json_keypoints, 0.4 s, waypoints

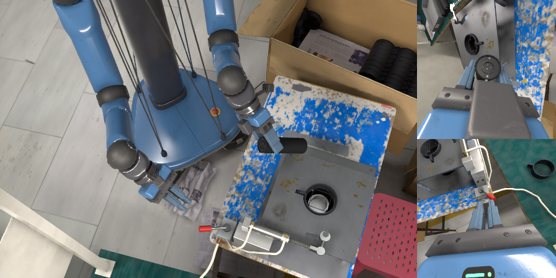R 647 -222 931, 61 35 -71, 50 -87 0, 12. L 644 63 974, 63 15 -76, -75 -16 -65, 47. Camera 1080 -265 2092, -43 15 -89, 49 86 -9
{"right": {"points": [573.7, -264.3, 1016.3, 639.1, -208.0, 931.5, 655.2, -235.8, 931.5]}, "left": {"points": [568.0, 45.6, 1065.5, 618.6, 57.8, 952.3, 668.6, 68.6, 995.8]}}

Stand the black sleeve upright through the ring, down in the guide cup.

{"right": {"points": [573.6, -264.4, 1016.4, 639.0, -208.0, 931.5, 655.1, -235.9, 931.5]}, "left": {"points": [648.0, 99.6, 1081.3, 716.1, 68.8, 983.2, 745.4, 111.9, 1006.7]}}
